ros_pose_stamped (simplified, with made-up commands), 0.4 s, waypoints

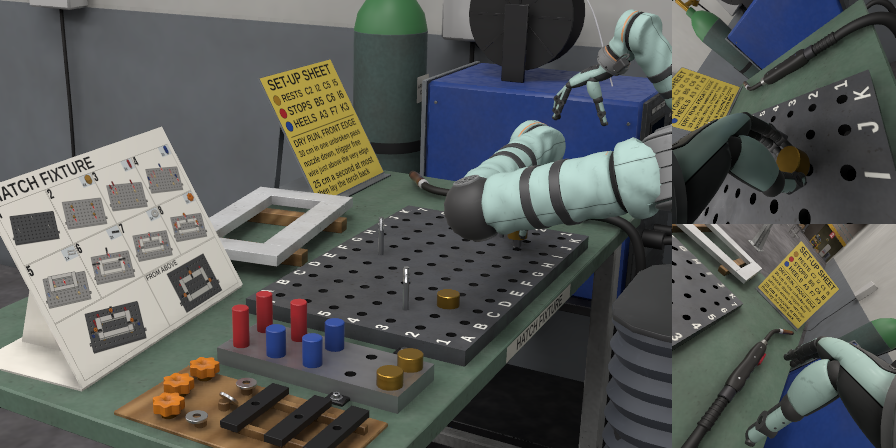R 407 -438 188, 0 0 -100, 100 -8 0, 81, tips 13 -10 103, 18 89 104, 3 90 105. L 418 -145 40, 0 0 -100, -65 76 0, 29, tips 13 -18 104, 18 -61 106, 3 -60 105. Base. Camera -166 1516 623, 48 -82 -32, -86 -50 0
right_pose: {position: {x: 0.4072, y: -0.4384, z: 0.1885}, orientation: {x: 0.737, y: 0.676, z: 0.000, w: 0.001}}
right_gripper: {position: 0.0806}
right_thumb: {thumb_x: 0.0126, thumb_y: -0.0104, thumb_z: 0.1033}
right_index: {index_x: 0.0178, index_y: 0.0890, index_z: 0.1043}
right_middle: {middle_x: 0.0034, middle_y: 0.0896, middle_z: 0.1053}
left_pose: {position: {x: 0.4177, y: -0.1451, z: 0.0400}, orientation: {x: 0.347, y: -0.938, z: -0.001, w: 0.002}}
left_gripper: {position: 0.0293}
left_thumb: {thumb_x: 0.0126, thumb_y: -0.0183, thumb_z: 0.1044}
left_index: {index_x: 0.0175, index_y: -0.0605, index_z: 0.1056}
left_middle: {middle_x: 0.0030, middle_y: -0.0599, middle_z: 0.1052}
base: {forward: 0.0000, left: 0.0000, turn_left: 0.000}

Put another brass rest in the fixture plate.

right_pose: {position: {x: 0.4072, y: -0.4382, z: 0.1886}, orientation: {x: 0.737, y: 0.676, z: -0.001, w: 0.001}}
right_thumb: {thumb_x: 0.0126, thumb_y: -0.0103, thumb_z: 0.1033}
left_pose: {position: {x: 0.4177, y: -0.1450, z: 0.0304}, orientation: {x: 0.347, y: -0.938, z: -0.001, w: 0.002}}
left_gripper: {position: 0.0143}
left_thumb: {thumb_x: 0.0137, thumb_y: -0.0317, thumb_z: 0.1013}
left_index: {index_x: 0.0169, index_y: -0.0503, index_z: 0.1035}
left_middle: {middle_x: 0.0033, middle_y: -0.0558, middle_z: 0.1041}
base: {forward: 0.0000, left: -0.0002, turn_left: 0.000}
